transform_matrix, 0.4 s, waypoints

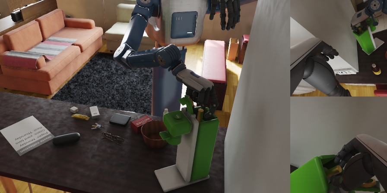R 1006 -188 383, 35 4 -94, 59 76 25, 37, tips 19 33 177, 30 95 178, 6 90 178, -14 61 79, -31 59 72. L 602 27 635, 0 0 -100, -100 0 0, 136, tips 21 16 175, 30 -149 177, 6 -149 178, -18 -150 173, -40 -147 146. Camera 1801 -592 1033, -82 16 -55, 19 98 0
right matrix: -0.727 0.593 0.346 1.006 0.643 0.765 0.039 -0.188 -0.241 0.251 -0.937 0.383; gripper: 0.037; thumb: 0.019 0.033 0.177; index: 0.030 0.095 0.178; middle: 0.006 0.090 0.178; ring: -0.014 0.061 0.079; little: -0.031 0.059 0.072
left matrix: 0.000 -1.000 -0.002 0.602 -1.000 0.000 0.002 0.027 -0.002 0.002 -1.000 0.635; gripper: 0.136; thumb: 0.021 0.016 0.175; index: 0.030 -0.149 0.177; middle: 0.006 -0.149 0.178; ring: -0.018 -0.150 0.173; little: -0.040 -0.147 0.146

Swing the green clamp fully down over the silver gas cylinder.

right matrix: -0.703 0.629 0.332 1.014 0.689 0.718 0.100 -0.198 -0.176 0.299 -0.938 0.510; gripper: 0.038; thumb: 0.019 0.034 0.177; middle: 0.007 0.089 0.178; ring: -0.014 0.062 0.079; little: -0.030 0.059 0.072
left matrix: 0.000 -1.000 -0.001 0.602 -1.000 0.000 0.001 0.028 -0.001 0.001 -1.000 0.635
